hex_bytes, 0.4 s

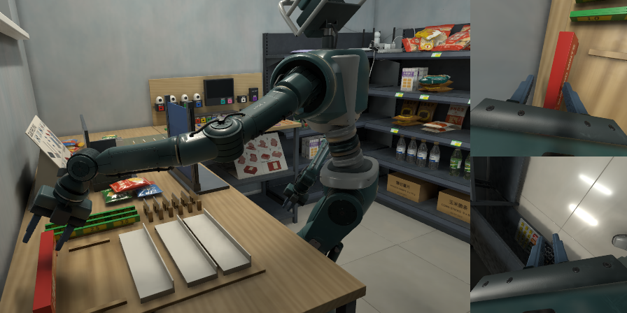R 228 717 1512, -40 84 37, 83 50 -25, 17. L -444 382 674, -56 82 -6, 76 54 36, 57. Base. Camera 1274, -1 28 96, 100 4 0

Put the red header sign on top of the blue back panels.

800800800800800800D767AA8D893C7FF8247C57A6800800800
